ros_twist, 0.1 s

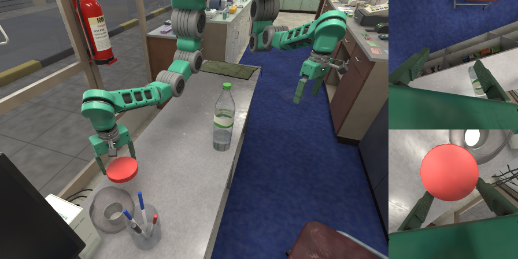R 251 -711 159, 0 1 -100, 6 -100 -1, 97. L 476 -17 303, 0 0 -100, 0 -100 0, 104. Base. Camera 832 -786 729, -64 44 -63, 57 82 -1

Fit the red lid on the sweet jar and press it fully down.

right_twist: {linear: {x: 0.137, y: -0.169, z: 0.016}, angular: {x: 0.00, y: 0.00, z: 0.00}}
right_gripper: {position: 0.088}
left_twist: {linear: {x: 0.000, y: 0.000, z: 0.000}, angular: {x: 0.00, y: 0.00, z: 0.00}}
left_gripper: {position: 0.104}
cmd_vel: {linear: {x: 0.000, y: 0.000}, angular: {z: 0.00}}
